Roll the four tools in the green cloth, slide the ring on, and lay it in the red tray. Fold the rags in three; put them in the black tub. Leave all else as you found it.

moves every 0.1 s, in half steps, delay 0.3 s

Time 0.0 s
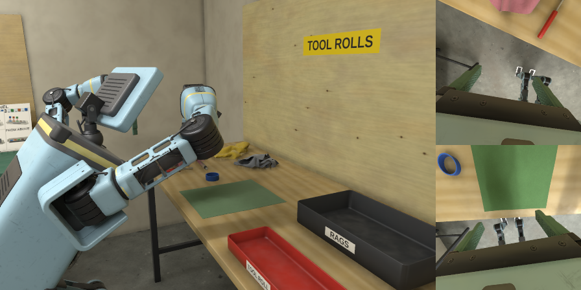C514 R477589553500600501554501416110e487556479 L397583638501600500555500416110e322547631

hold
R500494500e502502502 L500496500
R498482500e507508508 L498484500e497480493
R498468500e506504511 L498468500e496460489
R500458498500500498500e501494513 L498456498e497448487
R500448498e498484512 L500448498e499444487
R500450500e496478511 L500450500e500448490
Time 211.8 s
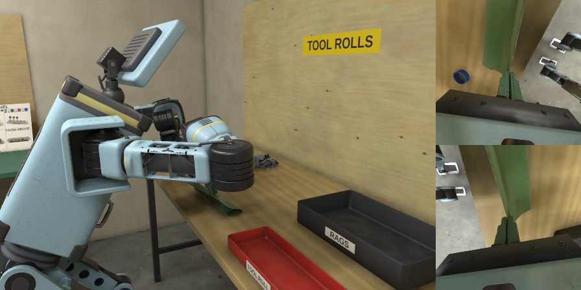C514 R493611512521597513582475551002e505562431 L463609558521597513418525449002e444559627

R488532491494500507500 L486534491497500505500
R491532494494500509500 L489534494497500505500
R495530497494500509500 L493534494497500505500
R498528500494500507500 L496532497496500507500
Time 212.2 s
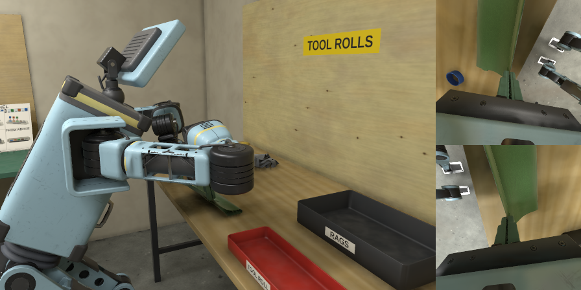C514 R490616510516598510583481552002e505565431 L460614556519597512417523449002e444564626

R498528500496500507500 L498530500494500509500
R500526500497500505500 L498528500494500509500
R500524500497500505500 L498526500494500507500
R502522500497500505500 L498524500494500507500
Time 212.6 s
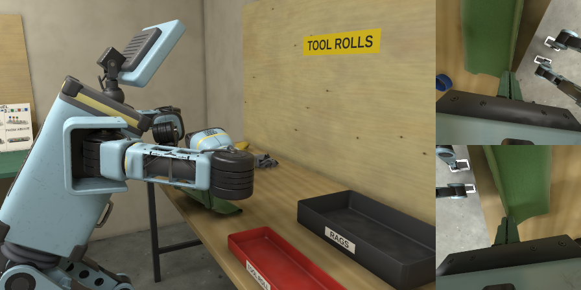C514 R489622510510599506584489552002e506568432 L459622555514599510416517448002e443569627

R502518500497500505500 L500520500497500505500
R504516501497500505500 L502516500497500505500
R504514501497500504500 L502512502
R502510502498500502500 L502508502497500504500
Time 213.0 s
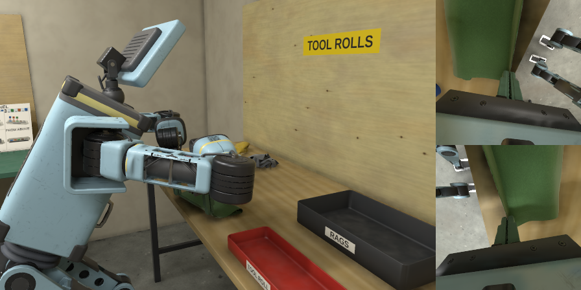C514 R489627510505600504585494553002e506571433 L459627555508600505415510448002e442573628

R502504502498500502500
hold
hold
hold
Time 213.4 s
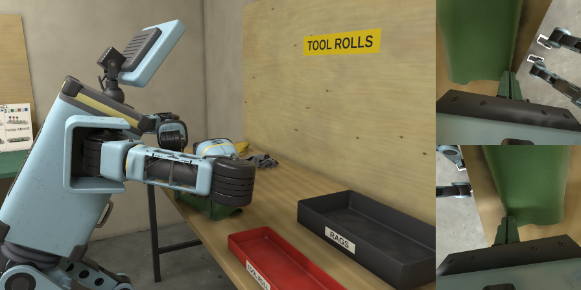C514 R490630510503600502585497553002e506572434 L459630555505600504415506448002e441574629

R500500500500500500516 L500500500500500500516
hold
hold
hold
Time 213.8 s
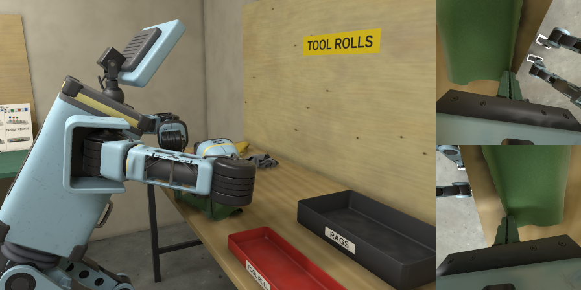C514 R490630510502600502585497553005e506572434 L459629555505600504415506448003e441574629

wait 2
R496500497502500502500 L496500497
R493498494503500505500 L493498496
R488496491505500507500 L489496494
R486496491505500507503 L488494491500500500503
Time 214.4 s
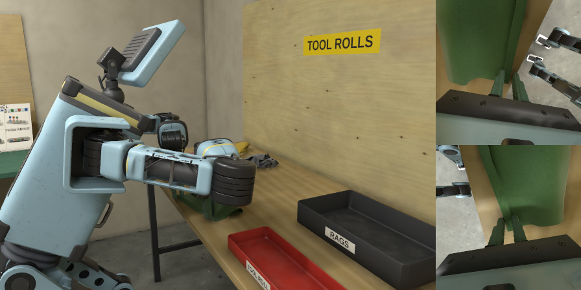C514 R490630510501600502585498553018e506572433 L459629555505600503415506448018e441574629

R489496494503500505500e495492485 L488494491e508490493
R491492496503500505505 L491492494500500500505
R496486499 L496486497
R500480502502500502505 L502480500498500500505
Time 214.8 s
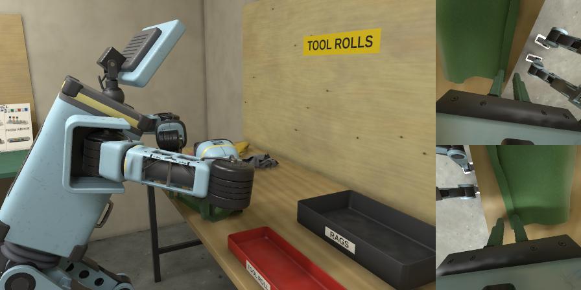C514 R487629508497600505585500553021e504571430 L456628554505600504415506448021e442574628

R502472509 L508474502498500502500
R503468513502500500505 L510470502496500501505
R503472513 L512472502496500501500
R505480515502500500504 L514480503496502501504
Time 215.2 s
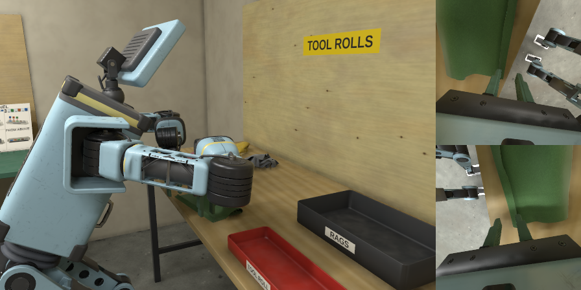C514 R487625509495600506585501553031e504569430 L457624553505600503415506447031e442571628

R508488520502500502500 L520488504494500501500
R511496527502500502503 L527496506494500501503
R515498536502500502500 L537500508494500501500
R518498541504500503503 L545500509494500499503
